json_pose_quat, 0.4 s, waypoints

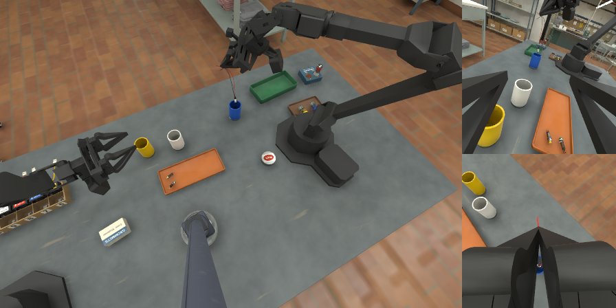R 316 -297 228, 46 44 -77, 71 -70 3, 0. L 274 42 168, 6 -99 -13, -96 -9 25, 66. Camera -108 -35 648, 37 -25 -89, -56 -83 0
{"right": {"position": [0.316, -0.297, 0.228], "rotation": [0.119, -0.865, -0.369, -0.317], "gripper": 0.000}, "left": {"position": [0.274, 0.042, 0.168], "rotation": [0.510, 0.610, -0.441, 0.417], "gripper": 0.066}}

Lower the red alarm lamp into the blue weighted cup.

{"right": {"position": [0.316, -0.297, 0.188], "rotation": [0.120, -0.864, -0.368, -0.322]}}
